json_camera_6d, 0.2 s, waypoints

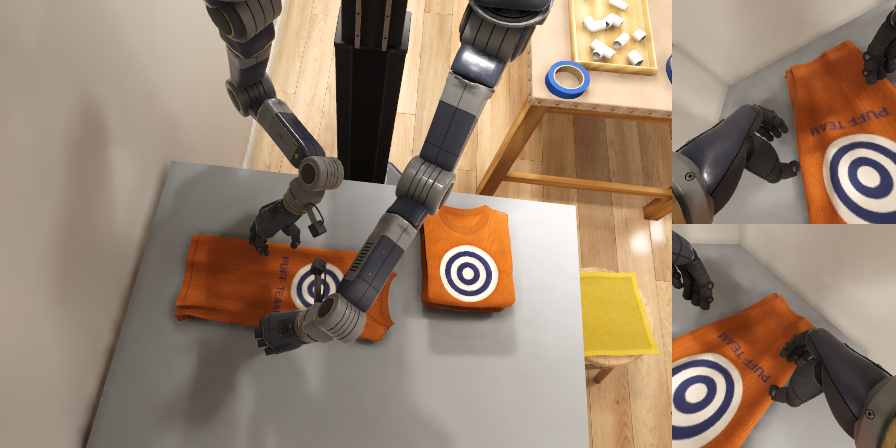R -128 52 1115, 5 56 82, -98 18 -7, 48, tips 15 15 124, 21 78 125, 4 78 125, -12 79 121, -27 81 109. L -106 216 1045, 1 27 96, 99 -12 3, 48, tips 15 -15 124, 21 -78 125, 4 -78 125, -12 -79 122, -28 -80 109. Base. Camera 1890, -1 -39 -92
{"right": {"position": [-0.128, 0.052, 1.115], "rotation": [0.192, 0.804, -0.562, -0.980, 0.184, -0.072], "gripper": 0.048, "thumb": [0.015, 0.015, 0.124], "index": [0.021, 0.078, 0.125], "middle": [0.004, 0.078, 0.125], "ring": [-0.012, 0.079, 0.121], "little": [-0.027, 0.081, 0.109]}, "left": {"position": [-0.106, 0.216, 1.045], "rotation": [-0.124, -0.956, 0.265, 0.992, -0.122, 0.026], "gripper": 0.048, "thumb": [0.015, -0.015, 0.124], "index": [0.021, -0.078, 0.125], "middle": [0.004, -0.078, 0.125], "ring": [-0.012, -0.079, 0.122], "little": [-0.028, -0.080, 0.109]}, "base": [0.000, 0.000, 0.000]}

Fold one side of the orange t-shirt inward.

{"right": {"position": [-0.118, 0.053, 1.122], "rotation": [0.105, 0.818, -0.565, -0.994, 0.100, -0.040], "gripper": 0.048, "thumb": [0.015, 0.015, 0.124], "index": [0.021, 0.078, 0.125], "middle": [0.004, 0.079, 0.125], "ring": [-0.013, 0.078, 0.122], "little": [-0.028, 0.081, 0.110]}, "left": {"position": [-0.112, 0.211, 1.056], "rotation": [-0.034, -0.964, 0.265, 0.999, -0.037, -0.006], "gripper": 0.049, "thumb": [0.015, -0.015, 0.124], "index": [0.021, -0.079, 0.125], "middle": [0.004, -0.079, 0.125], "ring": [-0.012, -0.079, 0.122], "little": [-0.028, -0.080, 0.109]}, "base": [0.000, 0.000, 0.000]}
